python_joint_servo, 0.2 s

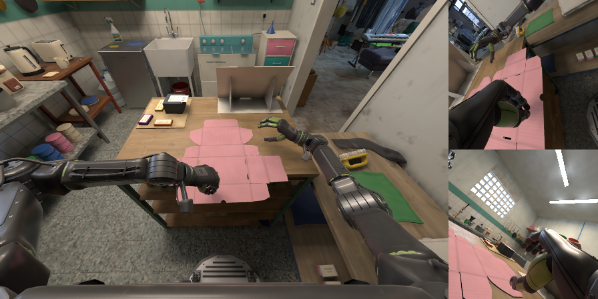R joints 43 29 -27 46 138 -67 -100, 624 -189 96, 38 76 -52, 23 46 86, 62, tips 15 8 124, 21 85 125, 4 86 125, -12 86 122, -27 88 109. L joints 71 47 -91 131 52 -54 30, 349 50 62, 0 1 -100, -50 87 0, 0, tips 16 -44 124, 21 -55 126, 4 -50 125, -12 -51 122, -28 -53 109. Torso joints 446. Base. Head 0 48. Camera 103 -5 563, 67 0 -75, 0 -100 0
right.servo_j([0.757, 0.498, -0.468, 0.802, 2.402, -1.170, -1.744])
right.gripper.move(0.062)
right.move_thumb(0.015, 0.008, 0.124)
right.move_index(0.021, 0.085, 0.125)
right.move_middle(0.004, 0.086, 0.125)
right.move_ring(-0.012, 0.086, 0.122)
right.move_little(-0.027, 0.088, 0.109)
left.servo_j([1.235, 0.826, -1.581, 2.285, 0.914, -0.950, 0.528])
left.gripper.move(0.000)
left.move_thumb(0.016, -0.044, 0.124)
left.move_index(0.021, -0.055, 0.126)
left.move_middle(0.004, -0.050, 0.125)
left.move_ring(-0.012, -0.051, 0.122)
left.move_little(-0.028, -0.053, 0.109)
torso.move(0.446)
base.move(0.000, 0.000, 0.000)
head.move(0.000, 0.838)

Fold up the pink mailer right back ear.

right.servo_j([0.760, 0.496, -0.468, 0.794, 2.403, -1.175, -1.747])
right.gripper.move(0.063)
right.move_index(0.021, 0.086, 0.125)
left.servo_j([1.234, 0.823, -1.581, 2.281, 0.916, -0.949, 0.527])
left.move_thumb(0.016, -0.047, 0.123)
left.move_index(0.021, -0.052, 0.125)
base.move(0.000, 0.001, 0.001)
